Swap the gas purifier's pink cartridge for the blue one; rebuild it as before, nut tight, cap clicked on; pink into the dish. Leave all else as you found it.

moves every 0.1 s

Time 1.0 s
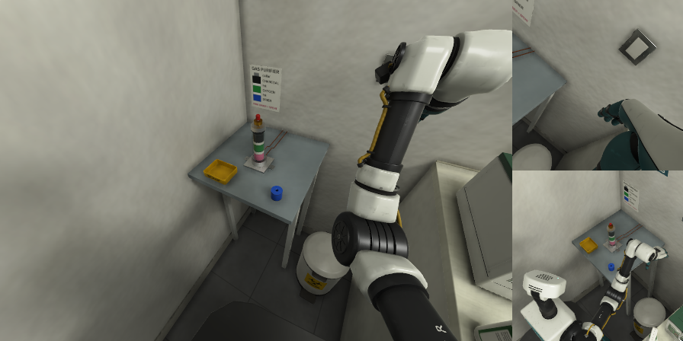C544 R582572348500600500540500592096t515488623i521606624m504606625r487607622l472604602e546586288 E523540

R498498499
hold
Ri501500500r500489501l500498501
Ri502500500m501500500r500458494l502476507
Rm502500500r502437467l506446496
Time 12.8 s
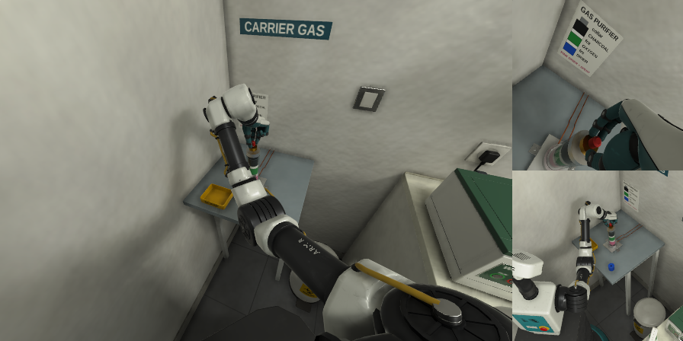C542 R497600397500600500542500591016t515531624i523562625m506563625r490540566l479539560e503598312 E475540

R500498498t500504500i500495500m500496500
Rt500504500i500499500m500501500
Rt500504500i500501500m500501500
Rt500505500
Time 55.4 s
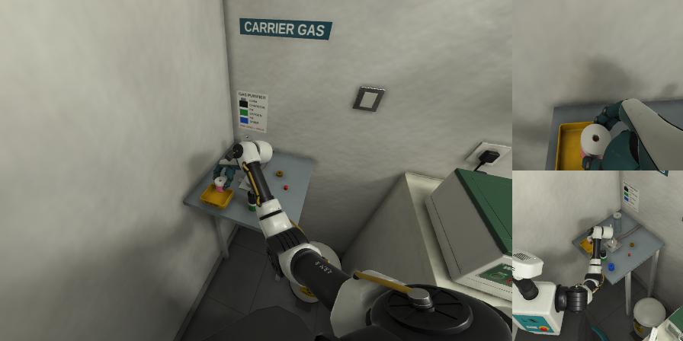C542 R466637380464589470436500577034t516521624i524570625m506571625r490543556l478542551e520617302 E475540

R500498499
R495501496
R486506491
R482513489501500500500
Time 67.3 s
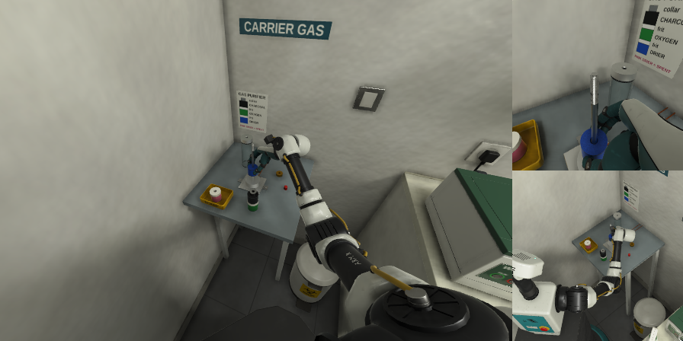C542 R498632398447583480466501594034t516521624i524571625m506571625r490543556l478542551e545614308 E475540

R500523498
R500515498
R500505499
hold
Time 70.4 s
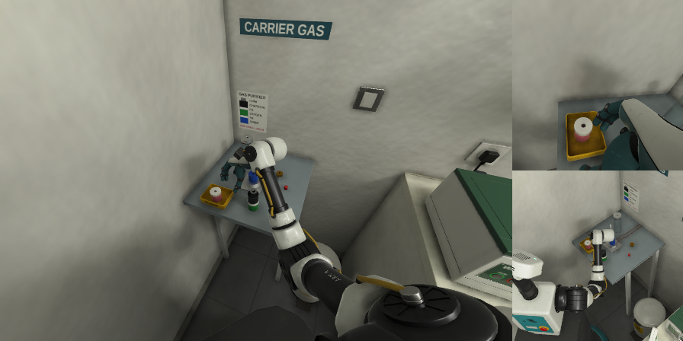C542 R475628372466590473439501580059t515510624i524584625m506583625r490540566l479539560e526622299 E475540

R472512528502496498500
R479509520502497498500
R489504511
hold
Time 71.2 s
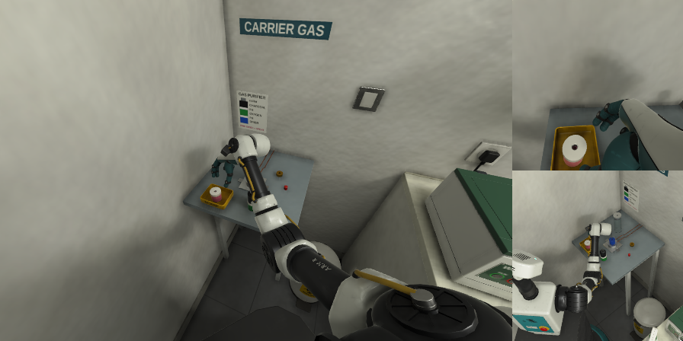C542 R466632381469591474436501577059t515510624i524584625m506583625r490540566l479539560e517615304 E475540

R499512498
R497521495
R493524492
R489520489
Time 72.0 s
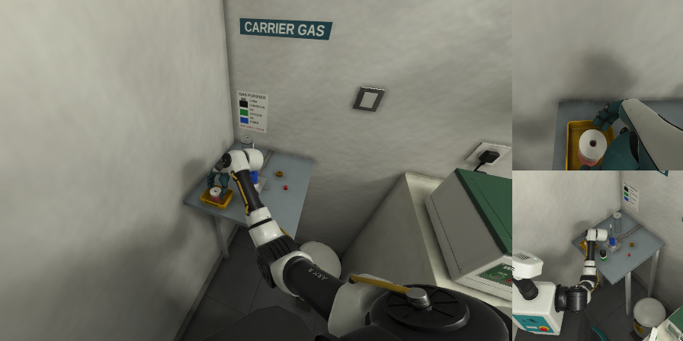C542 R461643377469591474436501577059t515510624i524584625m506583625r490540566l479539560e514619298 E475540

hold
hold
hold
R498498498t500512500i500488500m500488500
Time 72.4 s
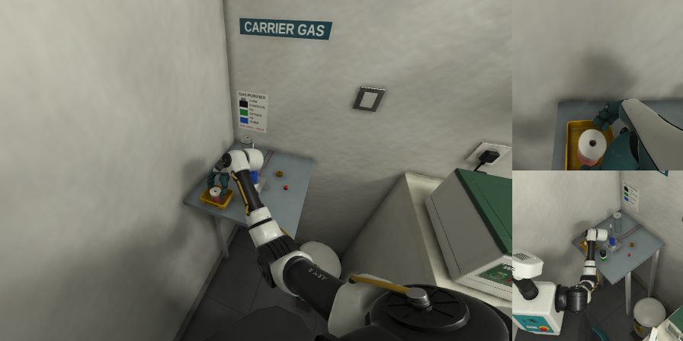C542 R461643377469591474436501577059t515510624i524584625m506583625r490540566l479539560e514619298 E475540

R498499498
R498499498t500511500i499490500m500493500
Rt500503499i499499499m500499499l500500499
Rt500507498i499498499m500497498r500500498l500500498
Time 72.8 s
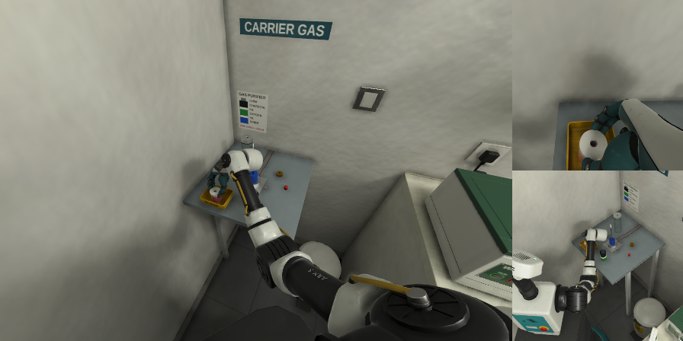C542 R461643377469591474436501577040t515519624i524574625m506574625r490540566l479539559e514619298 E475540

Rt501512498i499495499m500494498r500500497l501500497
Rr500500497
R500496499i500493499m500493499r500500497l501500497
R500484499t500512498r500500497
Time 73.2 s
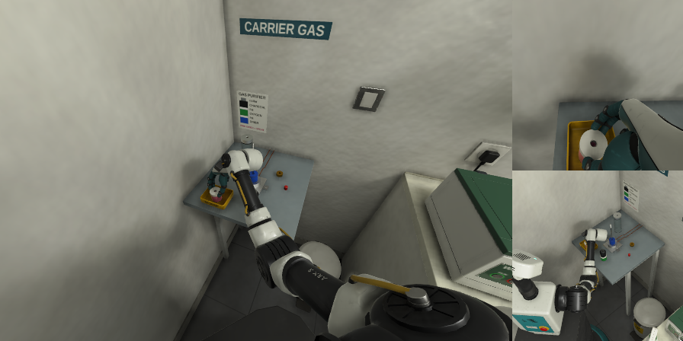C542 R461643377469591474436501577038t515520624i524574625m506573625r490540562l479539556e514619298 E475540

R500469499501501501500r500500497l500500498
R499453499501503501500r500500497l500500498
R499446498500504500500
R499441498500505499500t501512498r500501498l500501498
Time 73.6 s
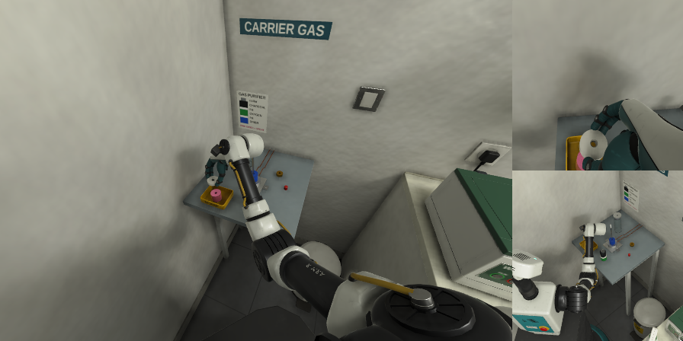C542 R461625377468591475439500579038t515520624i524573625m507573625r491540559l479539553e512616300 E475540

R500441498500506500500
R503441500500507500500
R507442503500507500500r499501499l500501499
R516446508500507500500
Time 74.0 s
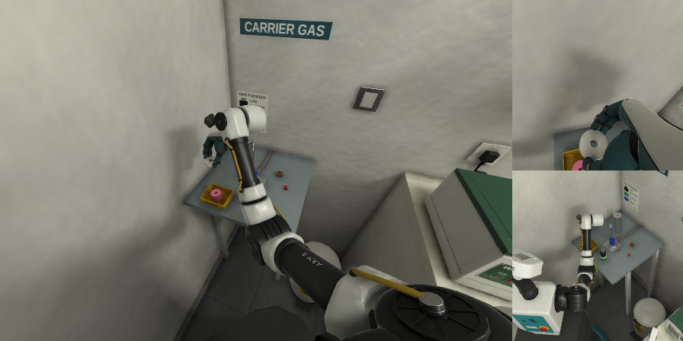C542 R463602378465591479447499585038t515520624i524573625m507573625r490541557l479541552e508609306 E475540

R525453513500508500500
R536465519499508500500t502512498r500501499l500501499
R543477523500508500500
R548488526500507500500
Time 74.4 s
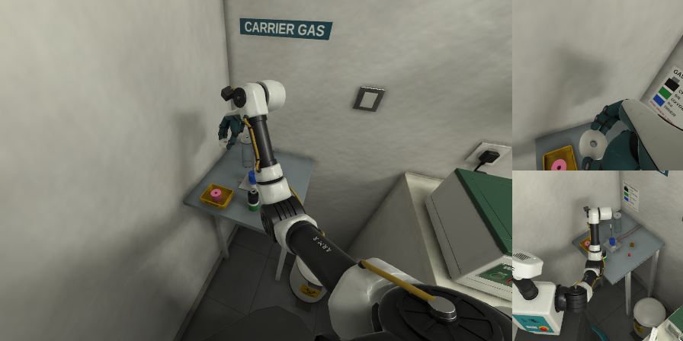C542 R478590386463591483457500590038t516520624i524573625m507573625r490542556l478542551e517601316 E475540

R548495527500507500500
R548499526500506500500
R545502524500506500500
R530510516501504500500
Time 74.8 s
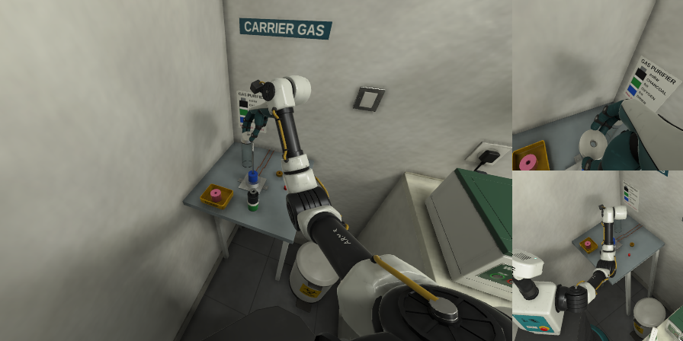C542 R496590397462591485464500593038t516520624i524573625m507573625r490542556l478542551e532598321 E475540

R514517507501503500500
R502515500
hold
hold
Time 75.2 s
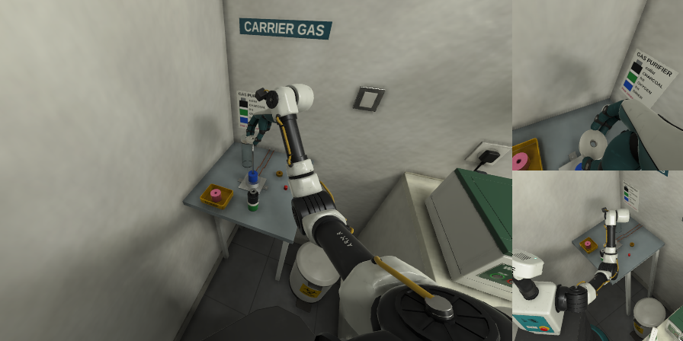C542 R498595398461591486466500594038t516520624i524573625m507573625r490542556l478542551e536600319 E475540

hold
hold
R501502499500500499500
R501505499
R500507498
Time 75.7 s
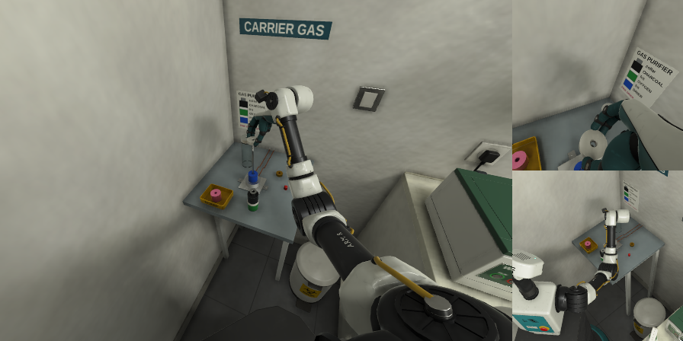C542 R498597398462592486466500594038t516520624i524573625m507573625r490542556l478542551e536601319 E475540

R500506498
R500505498
R500505498
hold
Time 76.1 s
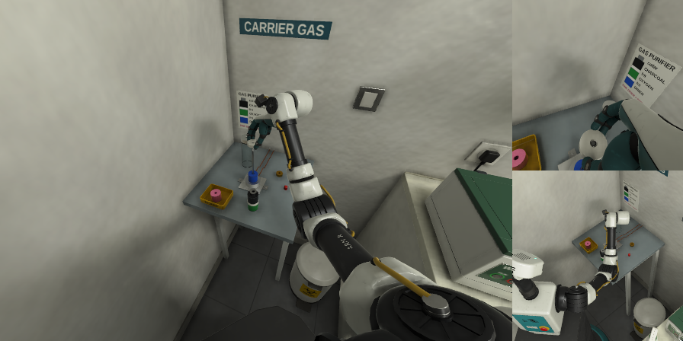C542 R499600398462592486466500594038t516520624i524573625m507573625r490542556l478542551e537603318 E475540

R499500499
hold
Rt500512497r500501500
hold
R499505498
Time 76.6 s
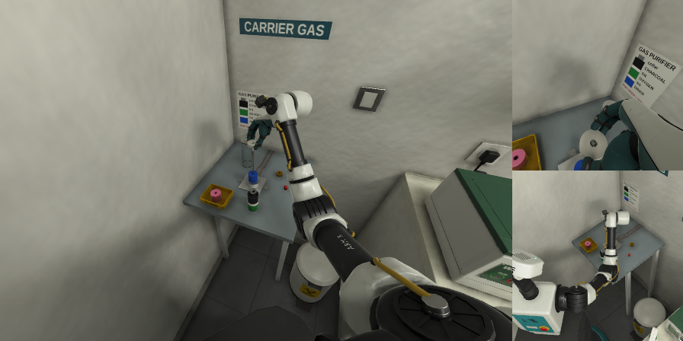C542 R498600398462592486466500594038t515520624i524573625m507573625r490543556l478542551e537603318 E475540

R499519498
R500534498
R500543499
R500547499
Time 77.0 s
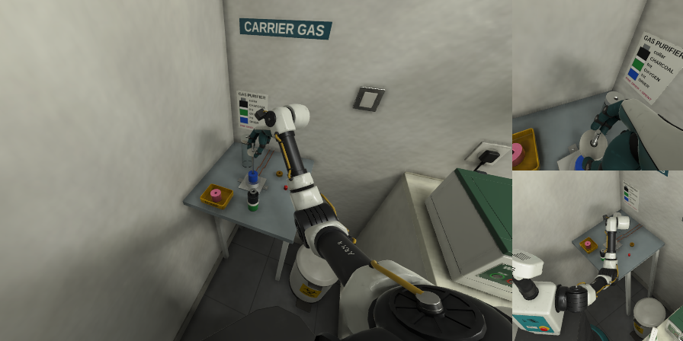C542 R498610398462592486466500594038t515520624i524573625m507573625r490543556l478542551e538608314 E475540

R499549498
R500546498
R500541498
R499530499
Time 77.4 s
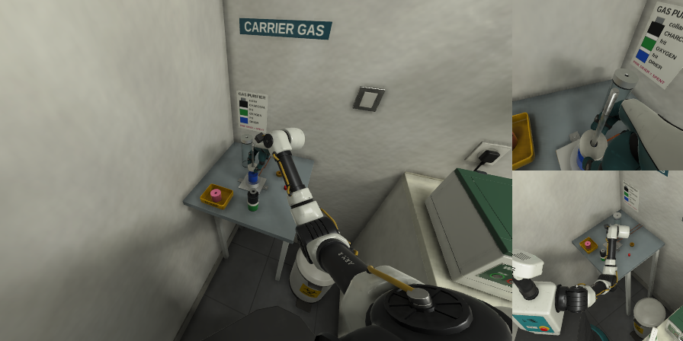C542 R498631398462592486466500594038t515520624i524573625m507573625r490543556l478542551e540615308 E475540

R499519499
R499510499
hold
hold
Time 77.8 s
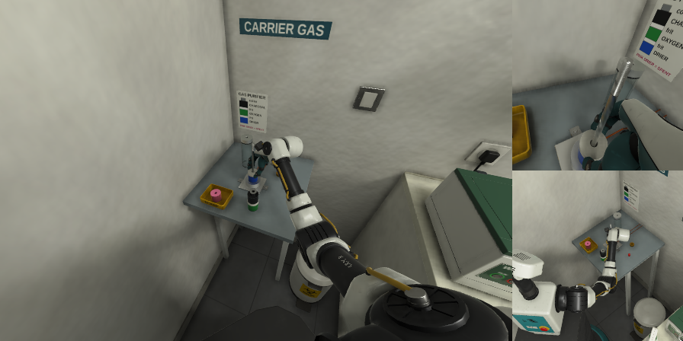C542 R498637398462592487466500594038t515520624i524573625m507573625r490543556l478542551e539616307 E475540

R500499498
hold
Rt501509499i499496500m499495499
Rt500503500i500499500m500498500
R499498499t500499500i500501500m500501500
Rt500497500i500503500m500503500
Rt500495500i500505500m500505500
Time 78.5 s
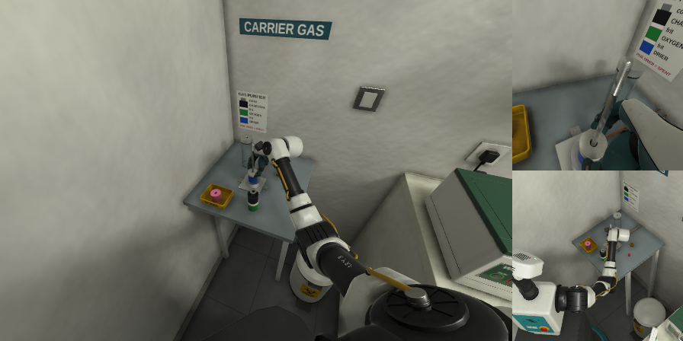C542 R498637398462592486466500594043t515517624i524576625m506575625r490543556l478542551e539616307 E475540

Rt500491500i500508500m500510500r500498503l500498503
R500497498t500494500m500508500r500497504l500499503
Ri499504500m500504500r500498507l501498506
R502497499l500499503
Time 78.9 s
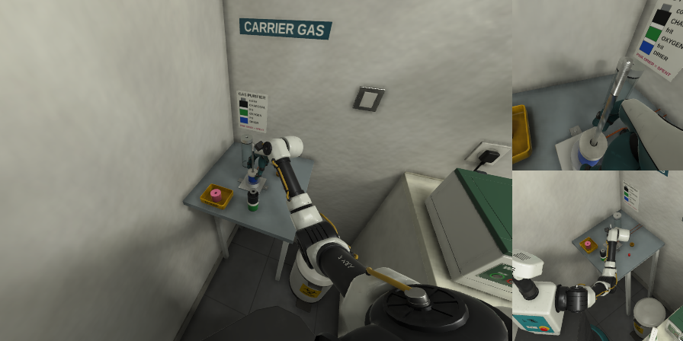C542 R498637398462592486466500594057t515511624i524583625m506583625r490540561l478540555e540616306 E475540

R511495503r500500504l500500503
R523491505l500500502
R532488496499500504500r500500502
R533488481497500508500
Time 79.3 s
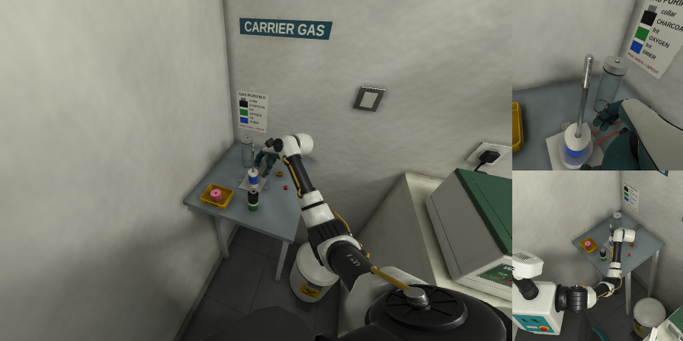C542 R506635399461591486466500594057t515511624i523583625m506583626r490540565l478540558e547615307 E475540

R527495464495500513500l501500501
R518503454494500515500
R511515452494499516500
R508523457494499515500l500499501
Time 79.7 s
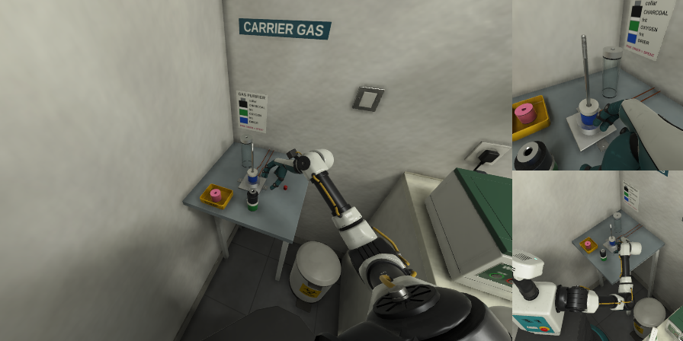C542 R514637381443579479466500594057t515511624i523583625m506583626r490540566l479540559e571617295 E475540

R507524466495500513500
R506519475496500510500
R503510487498500506500
hold
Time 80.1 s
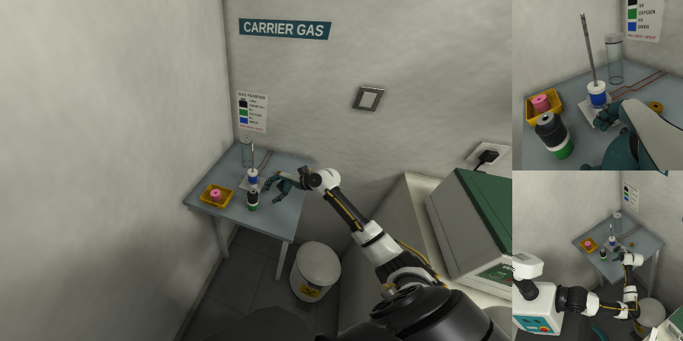C542 R516643373434571476466500594057t515511624i523583625m506583626r490540566l479539560e583615285 E475540

R499499499
hold
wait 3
R499499500
hold
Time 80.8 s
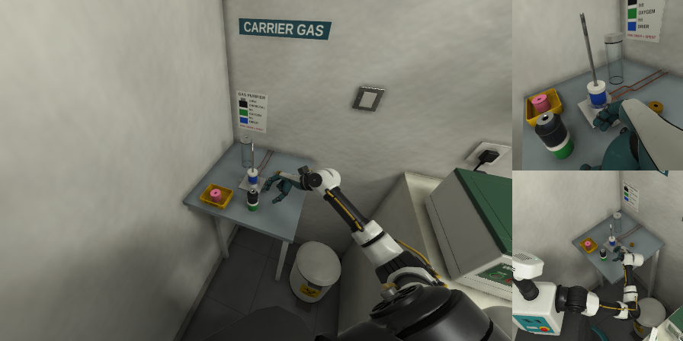C542 R516643373434571476466500594057t515511624i523583625m506583626r490540566l479539560e583615285 E475540

hold
R499499499
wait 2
R489503495
R478507491
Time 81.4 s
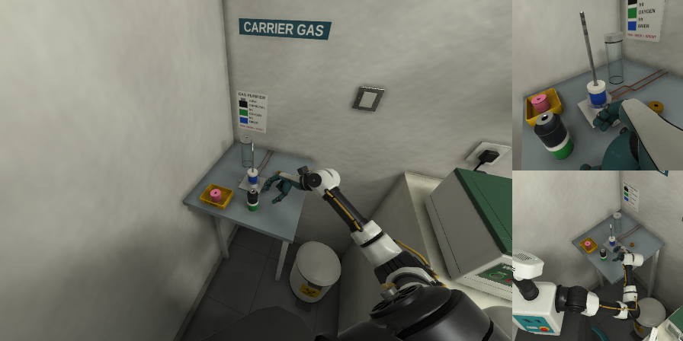C542 R515644372434571476466500594057t515511624i523583625m506583626r490540566l479539560e582616285 E475540

R468511487
R465511486
R469509487
R476506490
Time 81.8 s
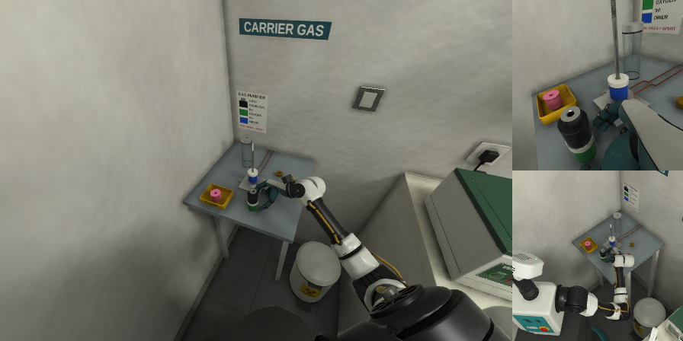C542 R502649368434571476466500594057t515511624i523583625m506583626r490540566l479539560e570626281 E475540

R487502495
hold
R499498499
hold
hold
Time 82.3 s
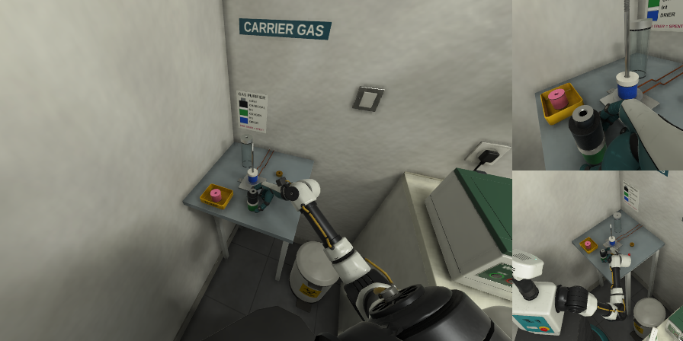C542 R499650366434571476466500594057t515511624i523583625m506583626r490540566l479539560e567628280 E475540

R499499499
Rt500507501i500494500m500494500
R499499499t500513501i500488500m500488500
R498499499t500512500i500488500m500488500
Rt500503500i500496500m500496500
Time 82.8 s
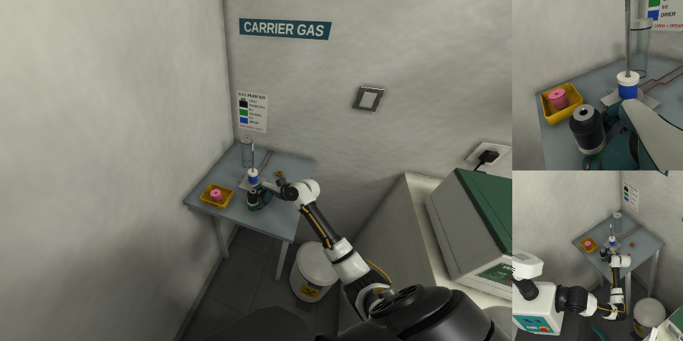C542 R498650366434571476466500594037t515520625i524573626m506573626r490540566l479539560e567628280 E475540

Rt500505499i500498500m500498499r500500499l500501499
Rt501515496i499495498m500494497r500500497l501500498
Rt502524493i499490497m499490496l501500497
R499498499t502522494r500500497l501500497
R499496499t502522494i499487498m500487497r500500497
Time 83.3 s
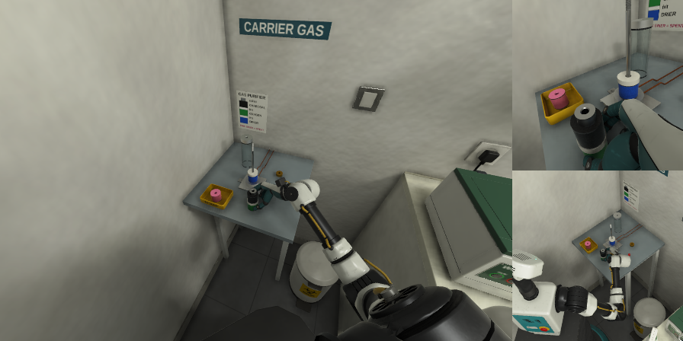C542 R498650366434571476466500594035t515523624i523572625m506573625r490540562l479539556e566628280 E475540

R499484499500500499500r500500497l500500498
R499469499501500498500r500500497l500500498
R499453499501500498500t502523494m499488496l500501498
R499445499r500501497l500501498
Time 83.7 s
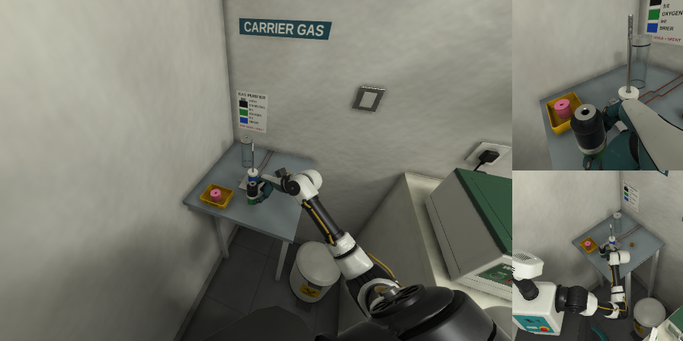C542 R498638366435572476466500594034t515522624i524572625m506572625r490540559l479540554e568626282 E475540

R500441499500500499500
R499440499l500501498
R499441499r499501499
R499442500
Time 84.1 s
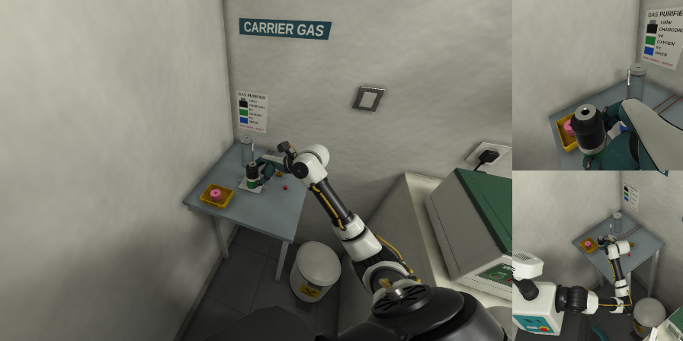C542 R498614366436573476466500594034t515522624i524572625m506572625r490541557l478541552e573619291 E475540

R499441504
R499442509r500501499l500501499
R499445518
R499453528
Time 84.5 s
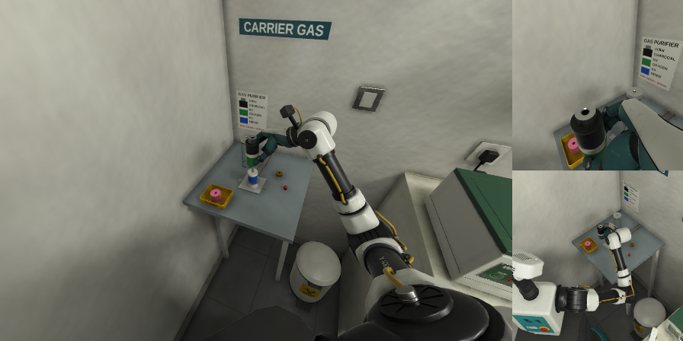C542 R498593372436573476466501594034t515522624i524572625m506572625r490542556l478542551e570610303 E475540

R499467541
R498481549
R498493554
R499500551501500500500
